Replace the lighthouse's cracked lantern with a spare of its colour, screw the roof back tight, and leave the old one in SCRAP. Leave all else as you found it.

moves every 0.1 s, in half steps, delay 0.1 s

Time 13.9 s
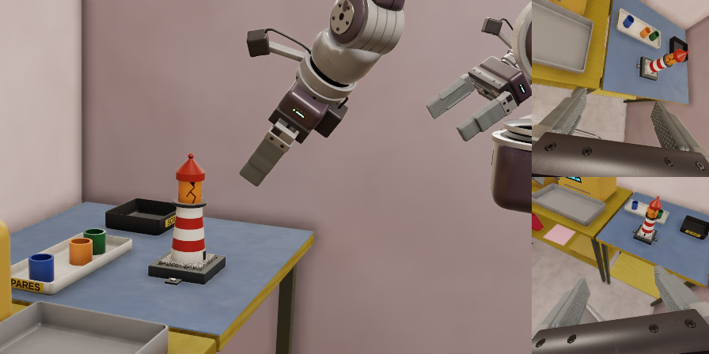C512 R573539557422562489473482594094e622436554 L501545493457575549534463586094e547436459

hold
R500498500 L502498500 B504500500
B514500500
L498500500 B528500500
B541500500
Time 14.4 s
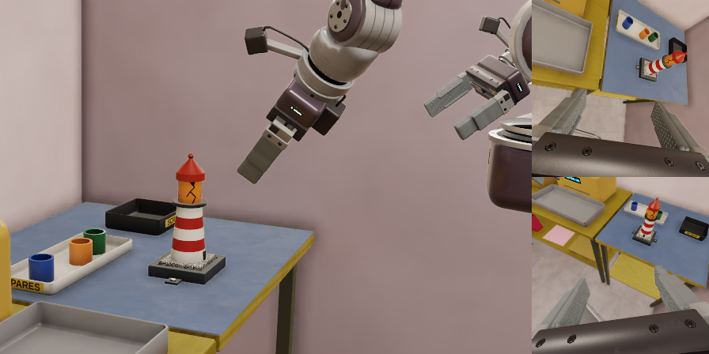C512 R571539558422561490473481594094e619435555 L499544494456575550534463586094e546435461

B551500500
R491504506 B557500501
B561500501
B561500500
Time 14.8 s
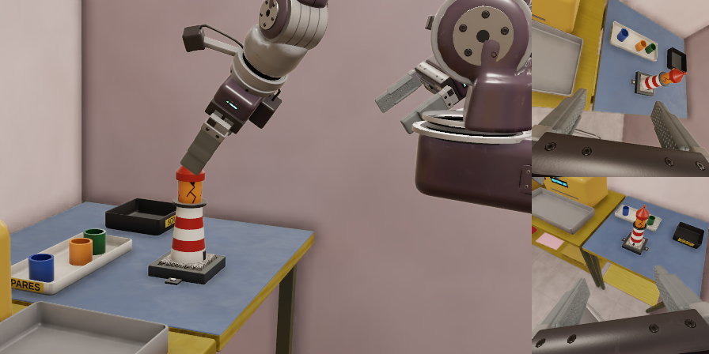C512 R550539571422562489472482594094e602436567 L478545508457576549534463587094e528436472

B557500500
B549500500
B539500500
B526500500
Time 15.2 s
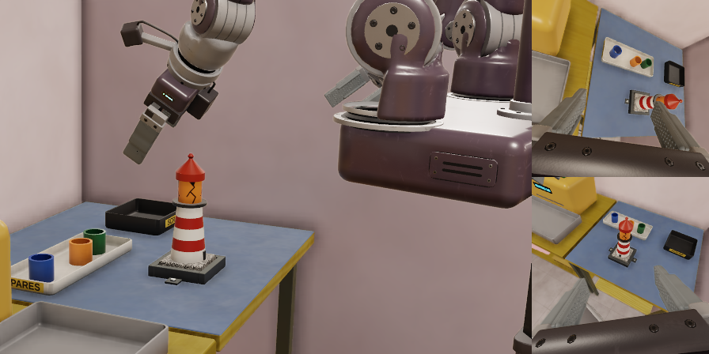C512 R529540586422562489472482594094e579435582 L457545522457576549534463587094e505435487

B512500500
hold
hold
hold
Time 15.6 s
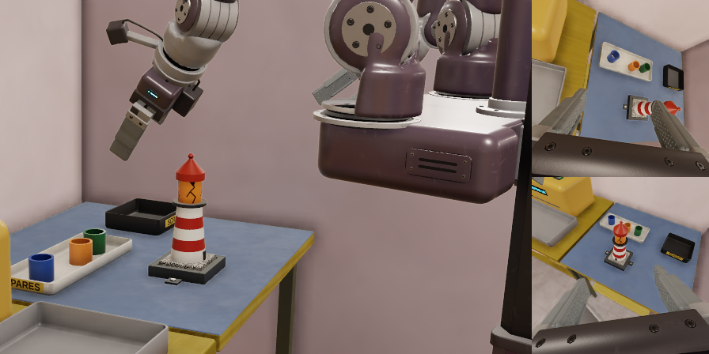C512 R528539587422562489473481594094e577435584 L456545523457575549534463586094e503435489

hold
hold
hold
hold
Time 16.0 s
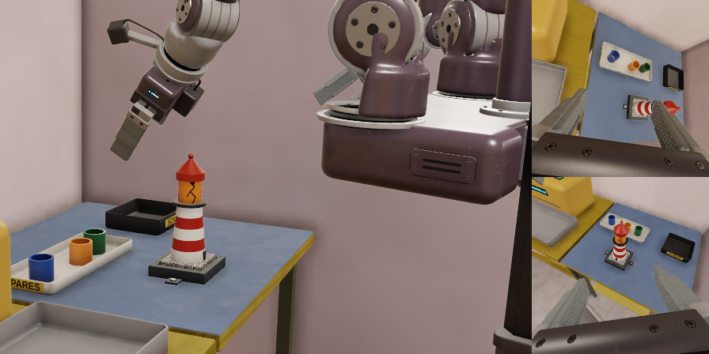C512 R527539587422562489472482594094e576436584 L455545523457576549534463587094e502436489

hold
R502508500490502490500 L504500509494500499500
R497520505479506475494 L505506526486500499497
R495536515467516455500e467490506 L507510550477500496500
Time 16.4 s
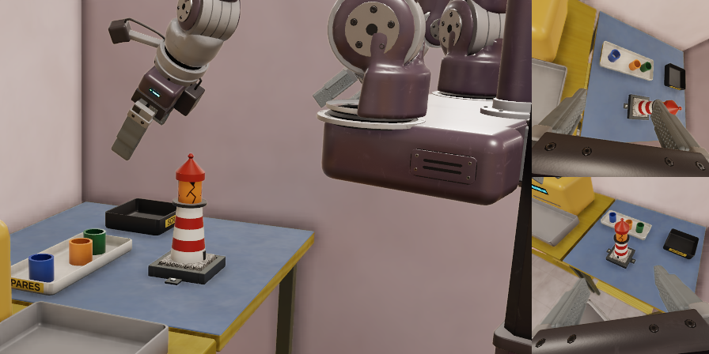C512 R527541587427567486473491596088e574435585 L456545525457578545534467588091e504435491

R494544523463524442500e457494508 L512512563473500495500
R496530521476520458500e467498510 L513508546481500495500e527512523
Re488500502
hold
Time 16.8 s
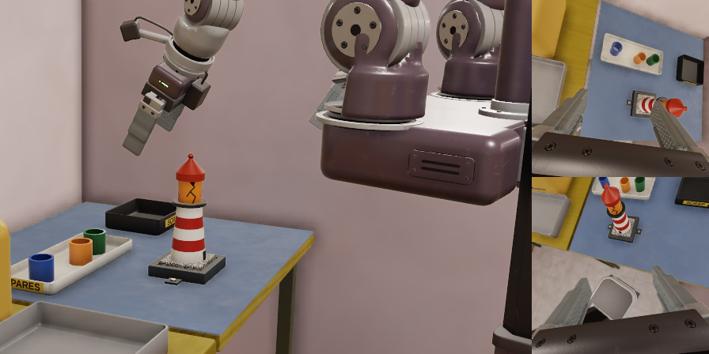C512 R526548591447582480486515598088e568434587 L457548535459585534533479592091e509437497

R502500500501506494494 L504498501498500498497
R493518526496526470500 L511504537486500492500
R483534552497548450495 L517508568475500488500e525538524
R472532568510558453500e455498509 L519504580473502485500e501522549
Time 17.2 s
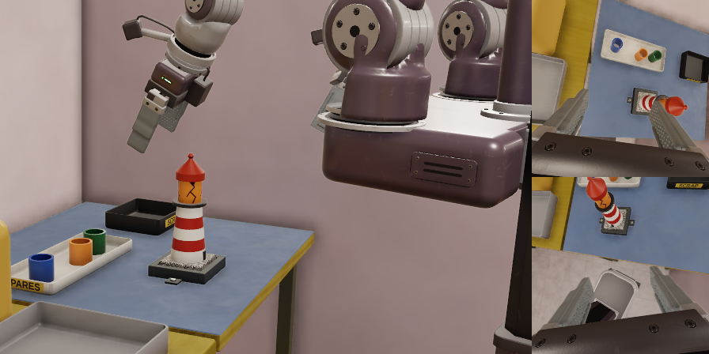C512 R525552596462591486507517598077e561433588 L460548541465590527533484593088e512441499

R465522572520560464495e472504491 L510502573471500487495e475504570
R454510570527560481500e449510487 L515504568478502482500e480502545
R442498572536562497500e455516480 L518502564484506479500e471508562
R441492564538560509496e479512484 L520502563485508476500e468510565
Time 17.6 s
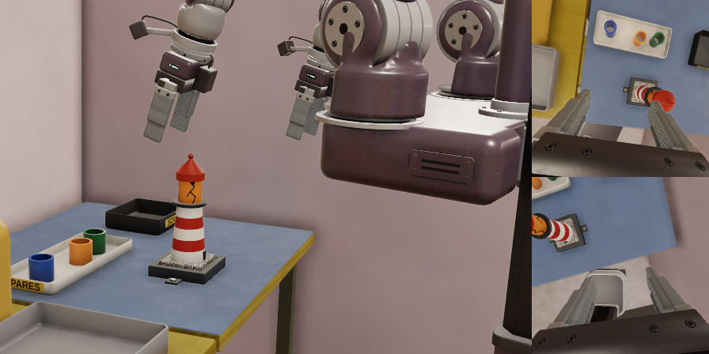C512 R517556610477597512545500589072e553435586 L462549555474596512533497594083e508443509

R435484555535556524500 L520512561485508476500
R424476551534550538500 L520518561489510476500
R432476539528542540500 L518522554492510477497
R448478524521530535500 L513524538492508481500
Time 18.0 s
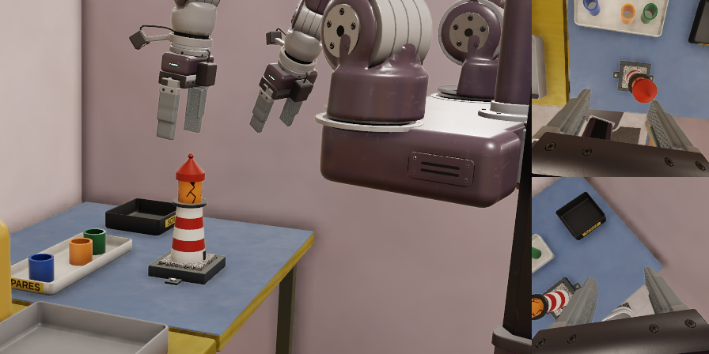C512 R501552623470583547579494561068e548444579 L466553570495600502540501592081e501450525

R466484513513518526500 L506520521496504489500
R487492505507508513497 L503510507
R500496498501502504497
R502496498 L502496498502500500500
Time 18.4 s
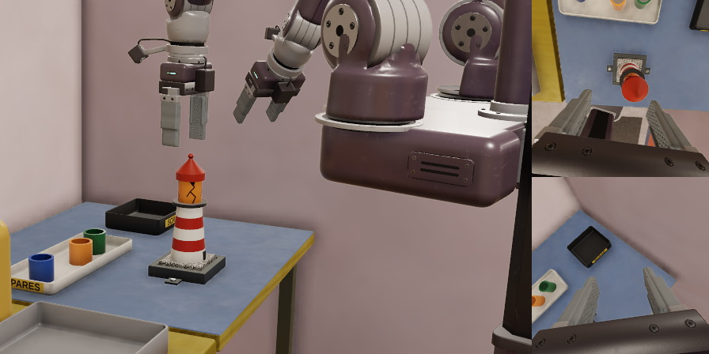C512 R496551625465577554584500554065e549447577 L467555573500600500541500591080e499454529

hold
hold
hold
hold
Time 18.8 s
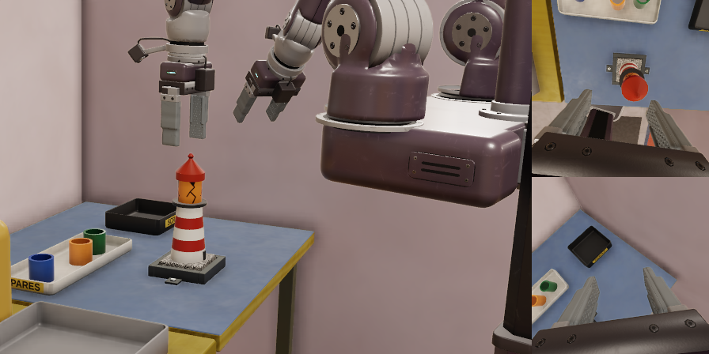C512 R496550625465577554584500554065e549447578 L467555573500600500541500591080e498454529

hold
R504498497 L503498495
R504498497
hold
R502498498
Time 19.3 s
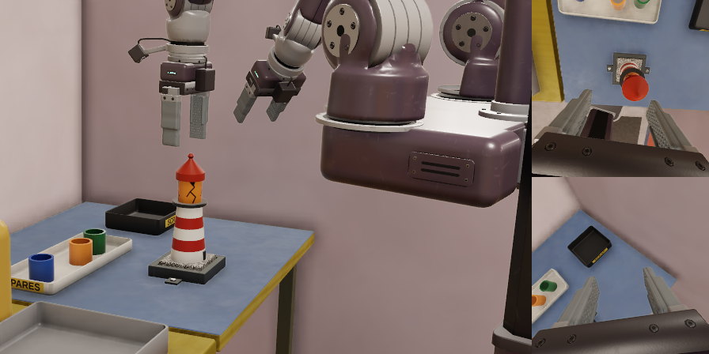C512 R496550625465577554584500554065e549447578 L467555572500600500541500591080e499453528

hold
L502498498500500500497
L503508504
L506520511
L510538521500500500493
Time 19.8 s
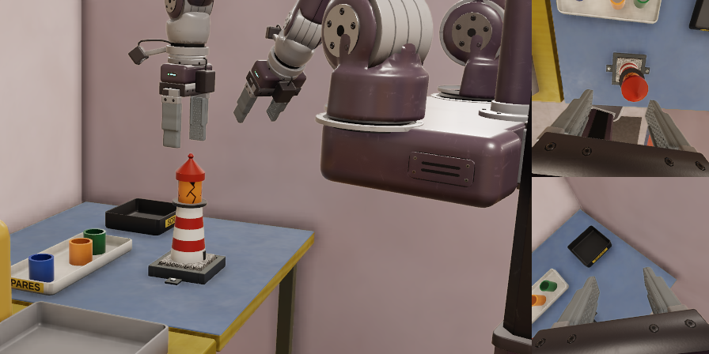C512 R496550624465577554584500554065e549447577 L468557574500600500541500591077e498455530

L511554528500500500489
L511560524
L507560517
L505548505
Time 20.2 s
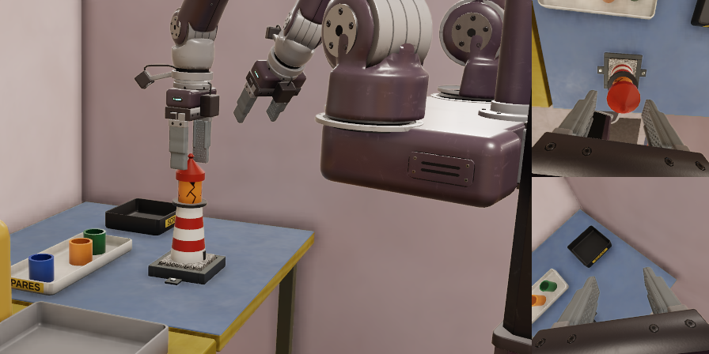C512 R496550625465577554584500554065e549447577 L469570579501600499541500591066e497464537

L502534500
L502518498
L502506498500500502497
hold
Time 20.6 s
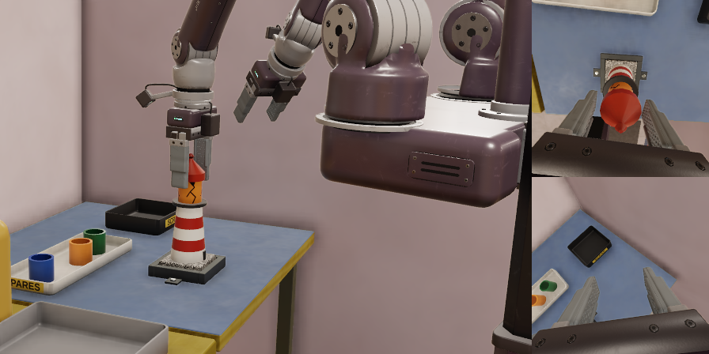C512 R496550624465577554584500554065e549447577 L470575579500600500541500591063e496468538

L502498498500500500460
L500498498500502500460
L500498498500500500490
L500498498500500500490
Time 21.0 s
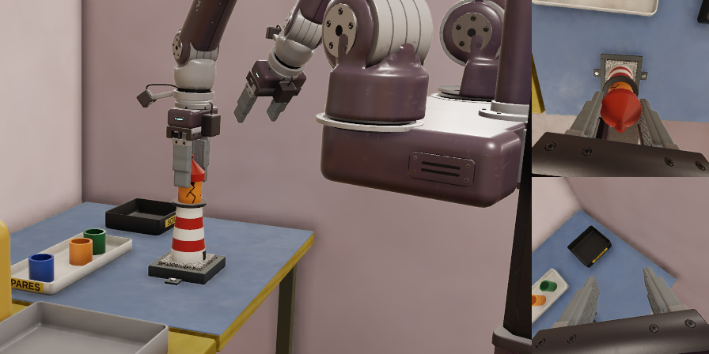C512 R497550625465577554584500554065e549447577 L470575579500600500542500591050e496468538

L500498498500500500490
hold
hold
L502498498
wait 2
L502498498500476500500
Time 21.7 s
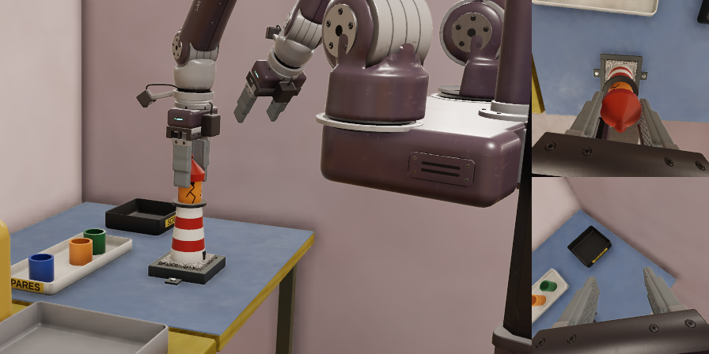C512 R496550625465577554584500554065e549447578 L470575579500600500542500591050e496467538

L502498498502450500500
L502498498502422500500
L500498498502402500500
L500498498502392500500
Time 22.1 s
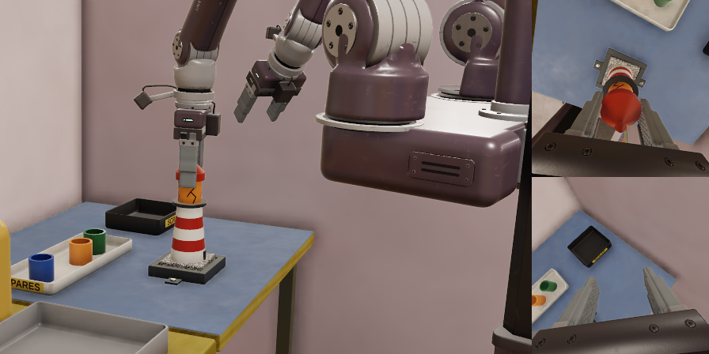C512 R497550625465577554584500554065e549447578 L470575579500600500500500600050e496467538

L500498498502390500500
L500498498502390500500
L502498498502390500500
L502498498502390500500
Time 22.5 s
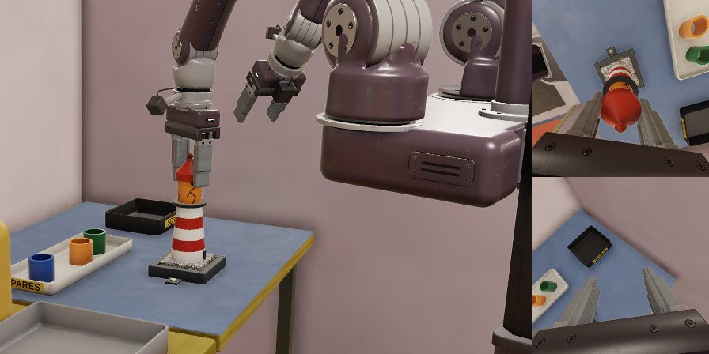C512 R496550625465577554584500554065e549447578 L470575579500600500427500568050e496467538

L502498498502390500500
L502498498502390500500
L502498498502390500500
L502498498502392500500
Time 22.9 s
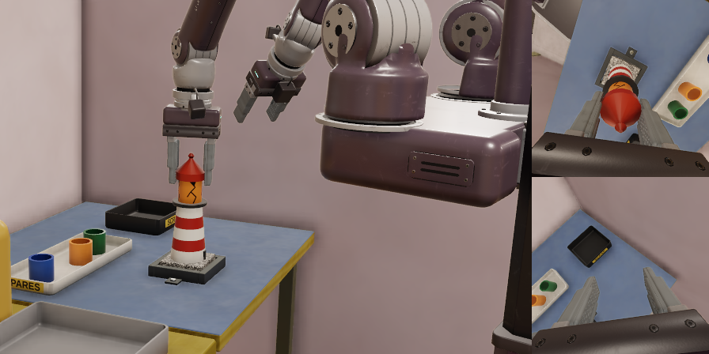C512 R496550625465577554584500554065e549447577 L470575579500600500401500483050e496467538

L502500498500390500500
L502500498500390500500
L501498496502390500500
L501498496502392500500
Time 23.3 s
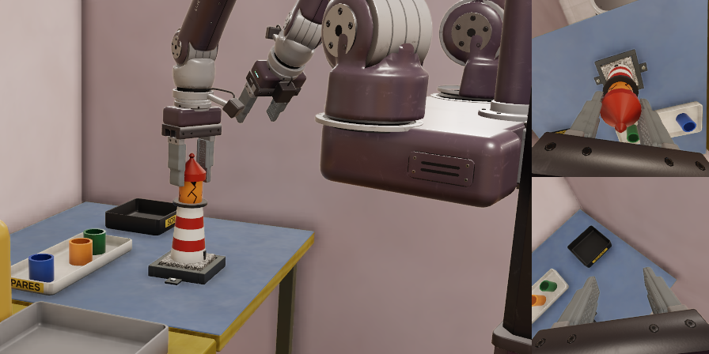C512 R496550625465577554584500554065e549447577 L470575579500600499437500422050e496468538

L502498498502390500500
L502498498502390500500
L502498498502390500500
L502498498500390500500
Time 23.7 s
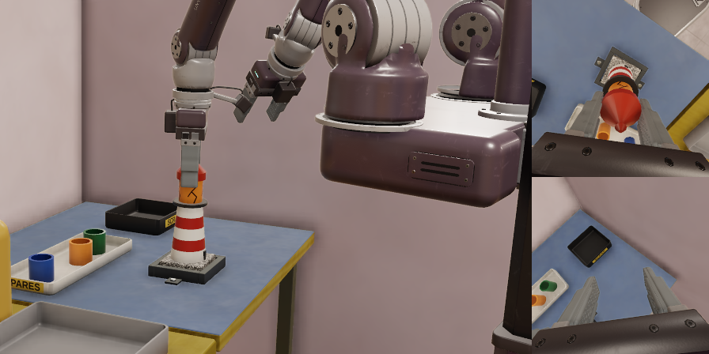C512 R496550624465577554584500554065e549447577 L469575579500600500523500403050e496467538

L502498498500390500500
L502498500500390500500
L502498500500390500500
L504498499502390500500
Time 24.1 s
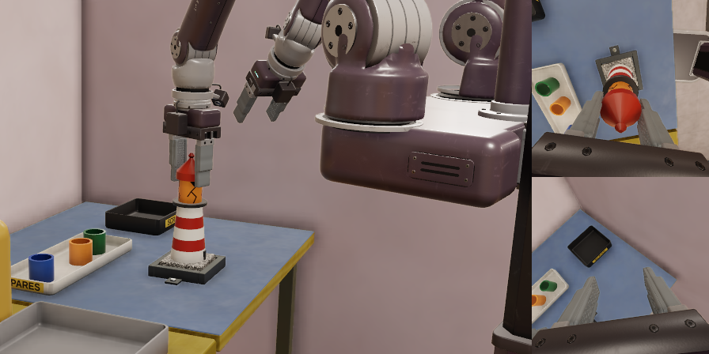C512 R496550624465577554584500554065e549447577 L469575579500600500581499442050e496467538

L504498497502390500500
L502498500500388500500
L502498500500398500500
L502498500500434500500
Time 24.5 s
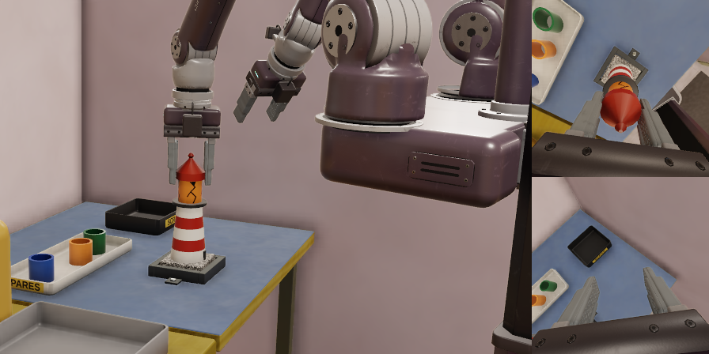C512 R496550624465577554584500554065e549447577 L470575579500600500598500519050e496467538

hold
hold
hold
L502498500500510500513
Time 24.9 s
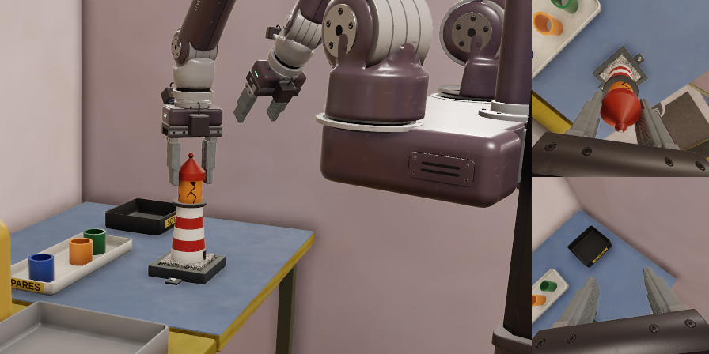C512 R496550624465577554584500554065e549447577 L470575579500600500593500538050e496467538

L502498500500526502500
L502498498500558502500
L502498498500590500500
L502498498500606500500
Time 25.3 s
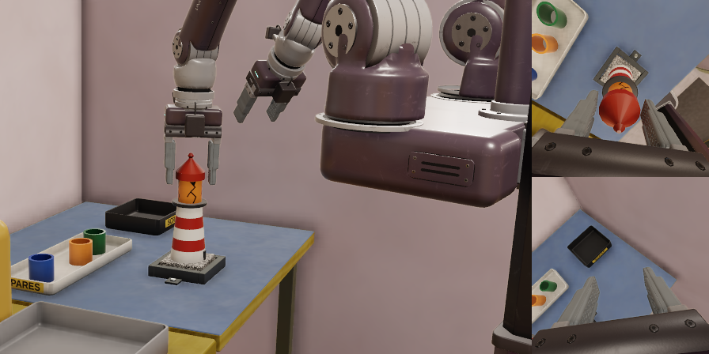C512 R497550625465577554584500554065e549447578 L470575579500600500600500498063e496467538

L502498498500608500500
L502500498498608500500
L500500498498608500500
L500498498500608500500
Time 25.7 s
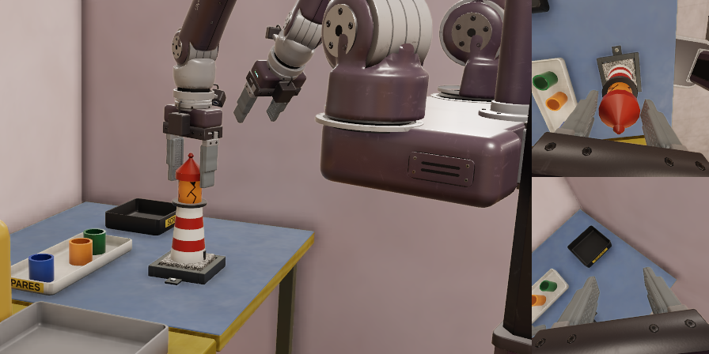C512 R496550625465577554584500554065e549447578 L470575579500600500567500426063e496467538

L502496498500608500500
L502498498500608500500
L502498498500608500500
L500498498500608500500
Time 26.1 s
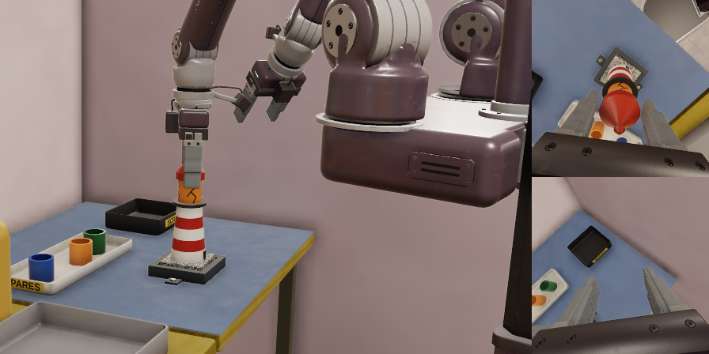C512 R496550625465577554584500554065e549447577 L470575579500600500504500400063e496467538

L502498498500608502500
L502500498500608502500
L502498498498608500500
L502498498498608500500
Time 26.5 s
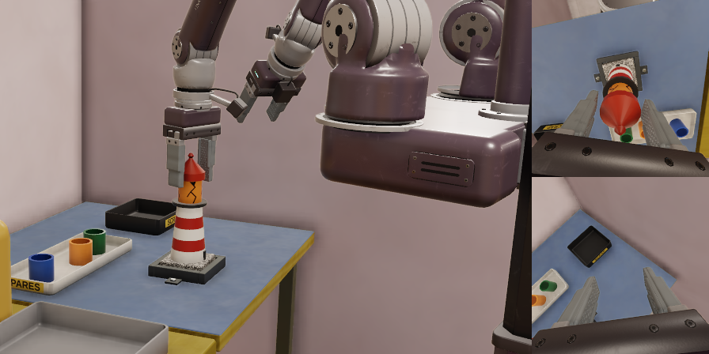C512 R496550625465577554584500554065e549447577 L470575579500600500423500436063e496467538

L502498498500608500500
L500498498500608500500
L500498498500608502500
L502498498500608502500
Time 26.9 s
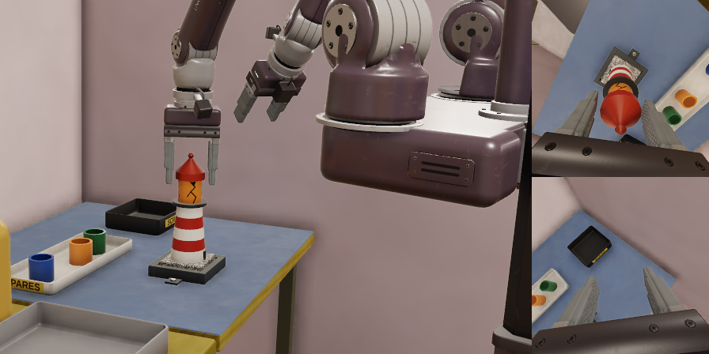C512 R496550625465577554584500554065e549447577 L469575579500600500401500510063e496467538

L502498498500610500500
L502498498498608500500
L502498498498608502500
L502498500500608502500
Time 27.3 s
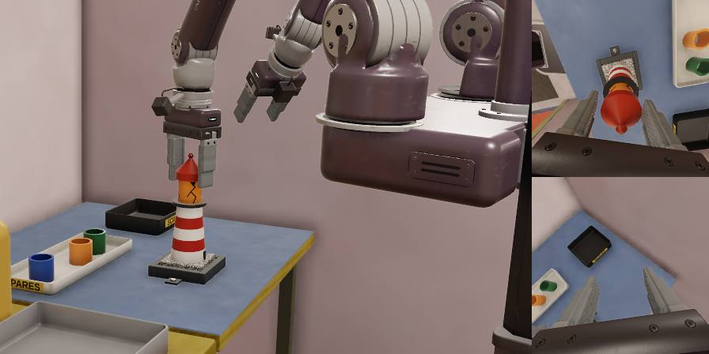C512 R496550625465577554584500554065e549447577 L470575579500600500439500579063e496467538

L502498498500610500500
L502500498500608500500
L500500498500606500500
L500498498500608500500
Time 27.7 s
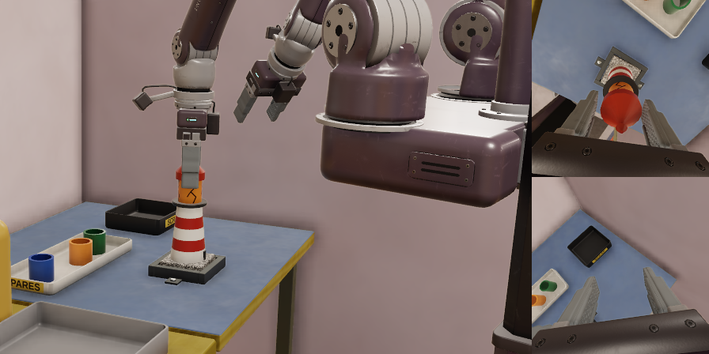C512 R496550625465577554584500554065e549447577 L470575579500600500505500600063e496467538

L502496498500604502500
L502498498500584502500
L502498498500560500460
L502498498500530500460
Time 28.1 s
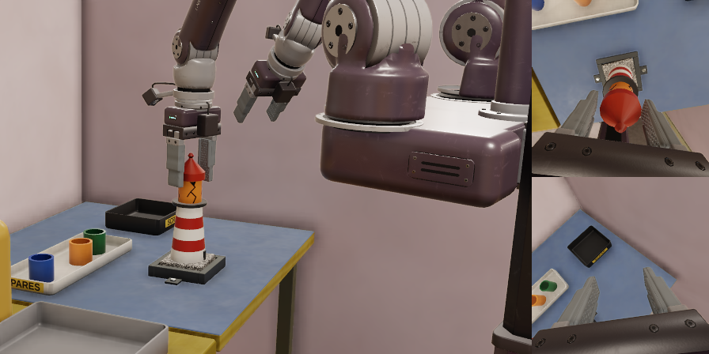C512 R497550625465577554584500554065e549447577 L470575579500600500570500571063e496467538

L500498498500502500460
L502498498500474500500
L502498498500450500500
L502498498500424500460
